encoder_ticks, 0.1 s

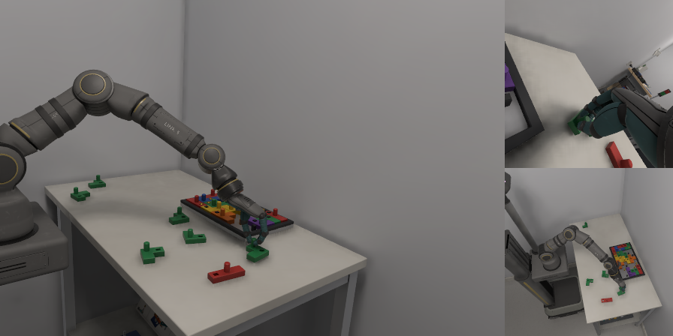R joints -3 49 -45 87 7 23 42, 526 -323 36, 3 -7 -100, 37 -92 8, 6, tips 13 31 104, 20 50 105, 6 51 105. Torso joints 524. Base. Camera -58 -972 435, 64 73 -25, 76 -64 7
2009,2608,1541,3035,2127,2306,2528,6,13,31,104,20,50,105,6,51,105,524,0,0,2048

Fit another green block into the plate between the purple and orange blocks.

2006,2546,1538,3032,2110,2345,2490,0,13,36,103,20,48,105,6,48,104,525,0,0,2048
